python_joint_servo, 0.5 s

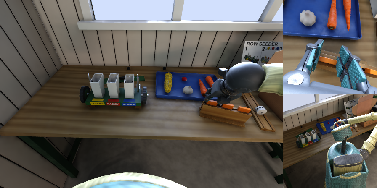R joints 133 44 57 134 77 64 88, 635 -119 99, 54 4 -84, 5 -100 -1, 41. Torso joints 420. Base. Camera 128 31 495, 69 28 -67, 38 -93 0
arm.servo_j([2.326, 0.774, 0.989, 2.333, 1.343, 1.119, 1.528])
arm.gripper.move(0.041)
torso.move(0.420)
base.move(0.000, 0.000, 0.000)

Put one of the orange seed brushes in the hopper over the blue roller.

arm.servo_j([2.362, 0.778, 1.007, 2.319, 1.403, 1.130, 1.490])
arm.gripper.move(0.032)
